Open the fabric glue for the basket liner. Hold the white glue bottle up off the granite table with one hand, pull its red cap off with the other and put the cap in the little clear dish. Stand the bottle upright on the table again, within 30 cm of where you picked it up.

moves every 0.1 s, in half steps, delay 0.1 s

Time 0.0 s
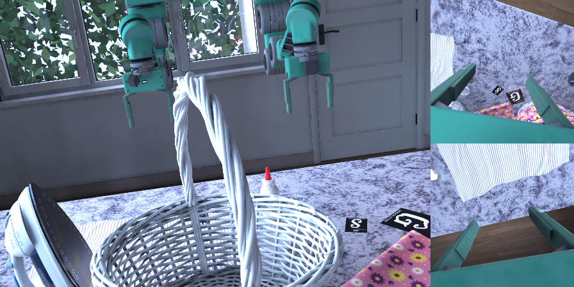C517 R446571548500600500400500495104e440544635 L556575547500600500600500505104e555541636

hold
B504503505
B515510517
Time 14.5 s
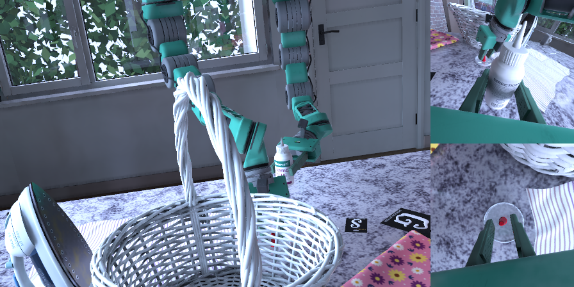C517 R516631472510592462403500474032e478558583 L528610521442522422420500559046e570589665

R495410515 L502574501
R493410527 L500550500500500500540
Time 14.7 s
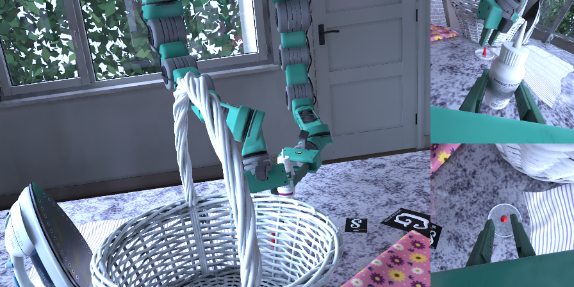C517 R516622472510592462403500474032e477558584 L528619521442522422420500559046e570590664

R490416539 L500526500501500498540
R490422539 L500512500501498498540
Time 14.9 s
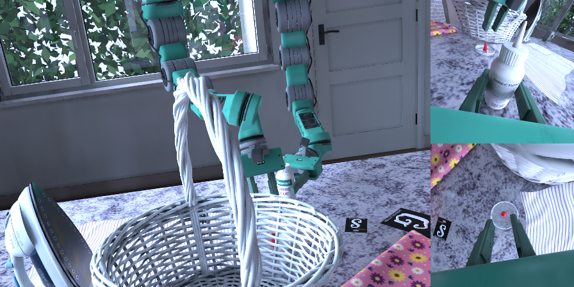C517 R515613475510592462403500474032e476560587 L528623521442522422420500560046e570591663

R490442532 L500500500500498500540
R495462522 L499500502500500500540
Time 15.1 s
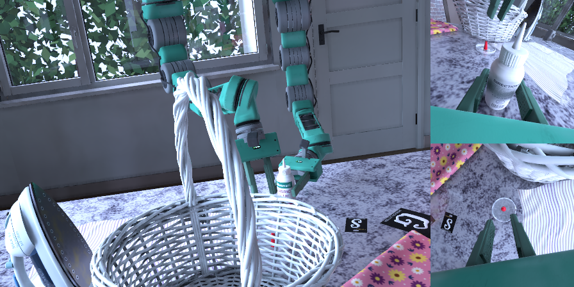C517 R514606479510592462403500474032e475561590 L528624521443522421419500559054e570591663

R498482512
hold
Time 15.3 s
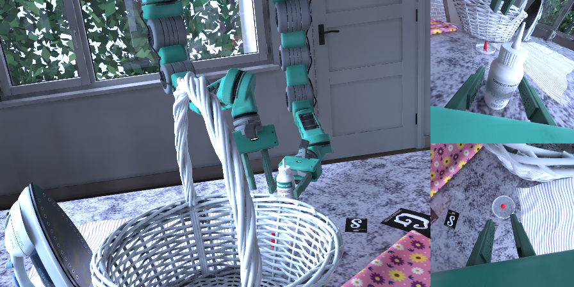C517 R514603481510592462403500474032e475562592 L528624521442522421419500559067e570591663

hold
hold
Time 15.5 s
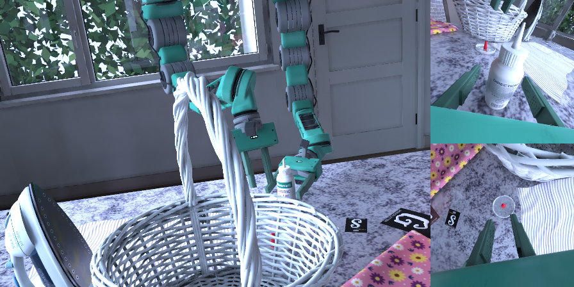C517 R514602481510592462403500474032e475562592 L528624521442522421419500559089e570591663

hold
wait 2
L509498511
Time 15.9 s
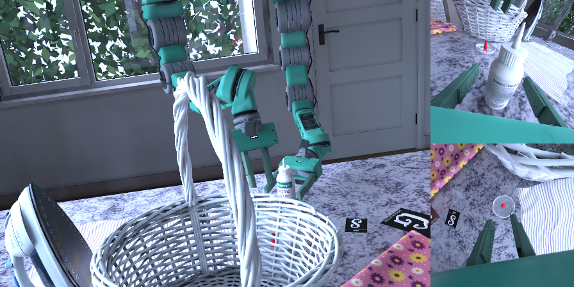C517 R514602481510592462403500474032e475562592 L528624521442523421419500559090e570591663

L519494525
L535486547
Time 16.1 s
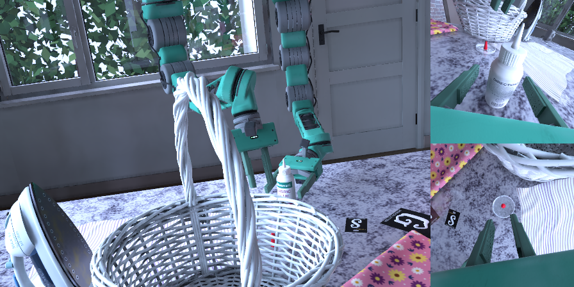C517 R514602481510592462403500474032e475562592 L529623522442522421419500559090e570591664

L547478563
L550470573
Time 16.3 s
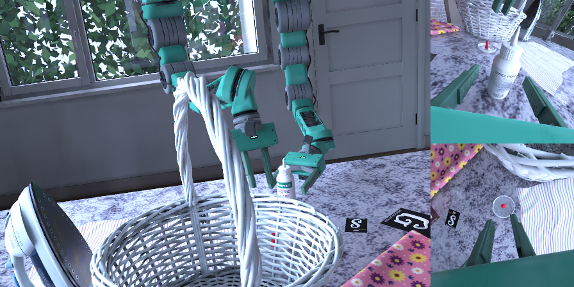C517 R514602481510592462403500474032e475562592 L533622527442523421419500559090e570591669

L550462573
L548452566
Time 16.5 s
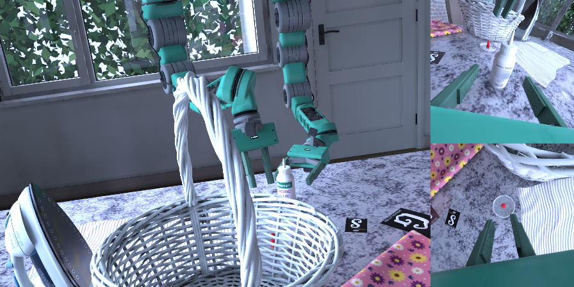C517 R514602481510592462403500474032e475562592 L538619535443523421419500559090e570590676

L544450558
L532460544
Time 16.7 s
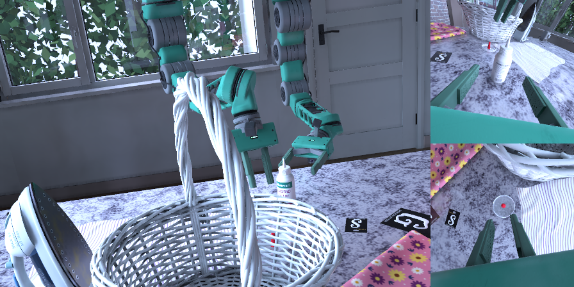C517 R514602481510592462403500474032e475562592 L543614541443523421419500559090e569589683

L520474529
L510484514
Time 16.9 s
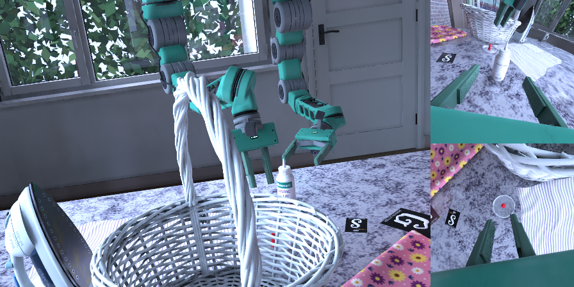C517 R514602481510592462403500474032e475562592 L546611545443523421419500559090e567587688

hold
hold
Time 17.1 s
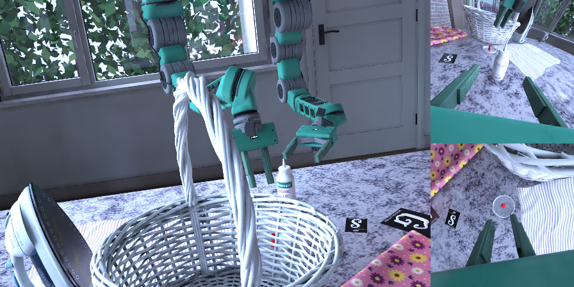C517 R514602481510592462403500474032e475562592 L547609547442523421419500559090e567587689

hold
hold
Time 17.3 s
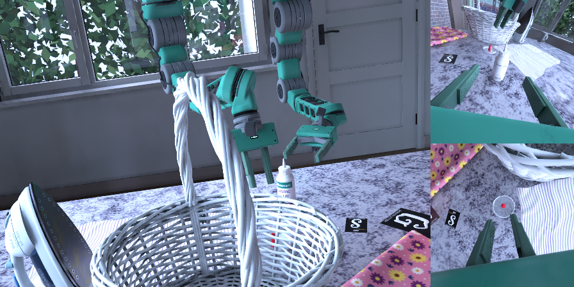C517 R514602481510592462403500474032e475562592 L547609547442523421419500559090e567587689

hold
hold
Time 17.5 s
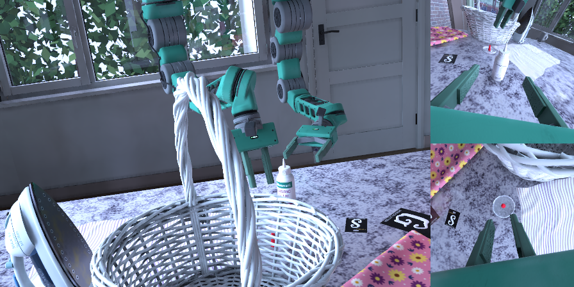C517 R514602481510592462403500474032e475562592 L547609547442523421419500559090e567587689

hold
hold
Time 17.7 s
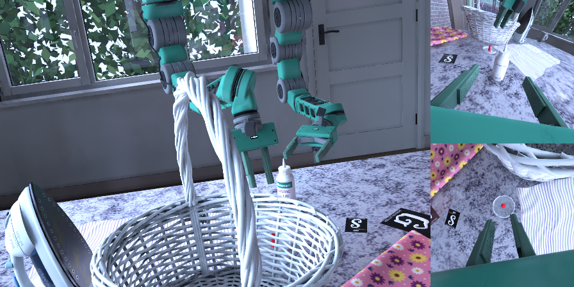C517 R514602481510592462403500474032e475562592 L547609547442523421419500559090e567587689

hold
hold
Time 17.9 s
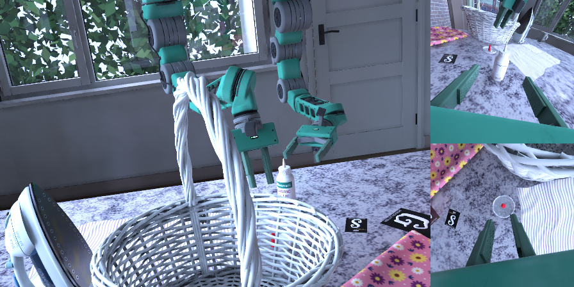C517 R514602481510592462403500474032e475562592 L547609547442523421419500559090e567587689

done
